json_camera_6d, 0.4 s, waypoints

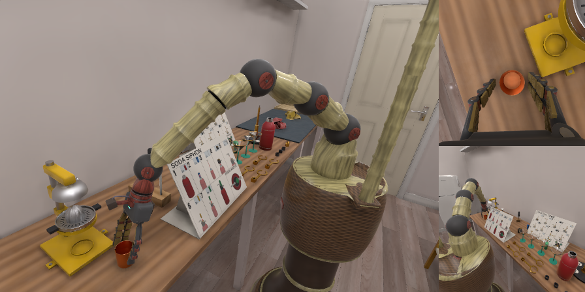R -292 323 728, -31 93 18, -64 -35 69, 80. Base. Camera 652, 7 -92 -39
{"arm": {"position": [-0.292, 0.323, 0.728], "rotation": [-0.705, -0.094, -0.703, -0.638, -0.346, 0.687], "gripper": 0.080}, "base": [0.000, 0.000, 0.000]}

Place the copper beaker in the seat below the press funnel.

{"arm": {"position": [-0.291, 0.327, 0.730], "rotation": [-0.649, -0.491, -0.581, -0.432, -0.392, 0.813], "gripper": 0.080}, "base": [0.000, 0.000, 0.000]}
